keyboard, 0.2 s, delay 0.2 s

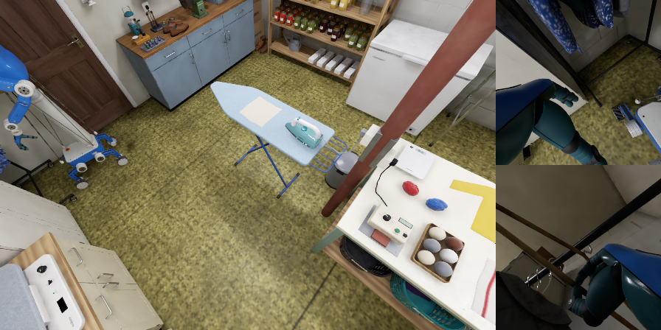R -2534 674 982, 62 -21 -75, -24 -97 8, 0, tips 17 35 106, 19 53 108, 7 45 62. L -1925 1260 1050, 11 95 30, 63 -29 71, 96, tips 15 12 123, 21 -106 124, 4 -106 125. Base. Camera 2067, -6 86 51, 100 7 0

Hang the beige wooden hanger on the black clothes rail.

R> f8 k1 j1
